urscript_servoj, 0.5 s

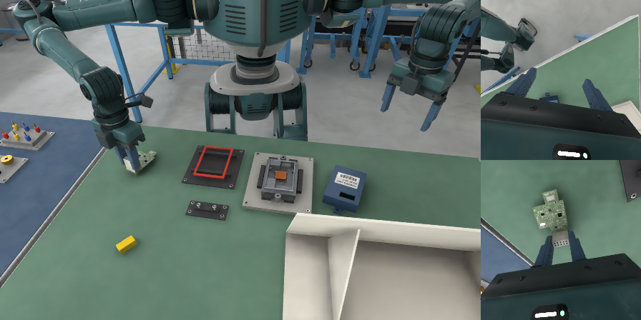R joints 77 82 -91 124 -100 80 -102, 342 -346 888, 1 0 -100, 57 82 0, 29. L joints 92 79 -90 129 -88 91 -5, 335 314 968, -1 0 -100, 82 58 -1, 91. Torso joints 393. Base. Camera 910 -93 1400, -73 2 -68, 6 100 -3
servoj([1.3411, 1.4253, -1.5849, 2.1649, -1.7419, 1.3886, -1.7798]) # right
rq_move(188) # right
servoj([1.5972, 1.3859, -1.5694, 2.2517, -1.5444, 1.5931, -0.0914]) # left
rq_move(44) # left
set_torso([0.393])
set_base([0.000, 0.000, 0.0000])

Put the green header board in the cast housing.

servoj([1.4746, 1.1627, -1.6019, 2.1743, -1.6797, 1.4927, -1.5928]) # right
rq_move(211) # right
servoj([1.5959, 1.3861, -1.5705, 2.2523, -1.5463, 1.5914, -0.0909]) # left
set_torso([0.394])
